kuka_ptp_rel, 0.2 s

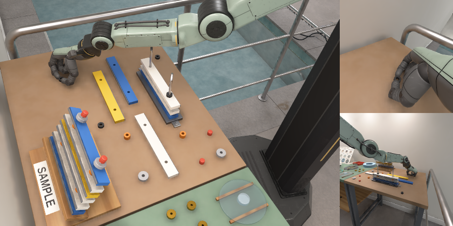R joints 13 46 34 -13 -40 54, 869 -185 -3, 30 23 -93, 60 -80 0, 5, tips 23 37 128, 25 71 130, 8 52 85, -13 48 75. Torso joints 653. Base. Camera 733 692 812, -20 -63 -75, -98 20 9

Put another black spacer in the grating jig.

PTP_REL {A1 -0.01, A2 0.02, A3 -0.05, A4 -0.01, A5 0.02, A6 0.02}
GRIP(0.0)
SET_index({index_x 0.1, index_y -1.0, index_z -0.1})
SET_middle({middle_x 0.0, middle_y 0.0, middle_z -1.4})
SET_ring({ring_x 0.0, ring_y 0.0, ring_z -1.3})
